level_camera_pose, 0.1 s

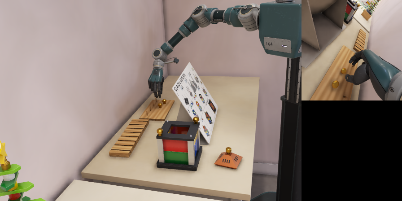R -4 620 1685, -1 100 -1, -30 -1 -95, 40, tips 15 19 125, 23 74 126, 6 74 126, -10 40 66, -22 39 60. Base. Camera 714, -3 36 93, 100 9 0
R499655671499600499470499405040t500500500i500500500m500500500r500500500l500500500 B500500500

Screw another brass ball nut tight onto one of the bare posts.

R499661671500600499470499405040
